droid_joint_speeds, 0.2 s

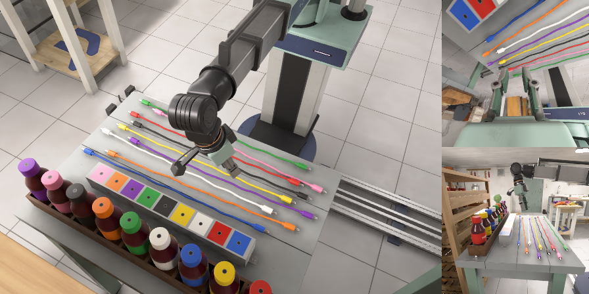R joints -3 95 148 109 14 -109 33, 707 85 991, -25 22 -94, -46 -88 -8, 27. Torso joints 649. Base. Camera 1108 287 1666, -52 -29 -80, -48 88 -1

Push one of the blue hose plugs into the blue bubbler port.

[0.07, -0.22, 0.011, 0.013, 0.73, 0.17, 0.92, 0.72, 0.000, 0.000, 0.000, 0.00]
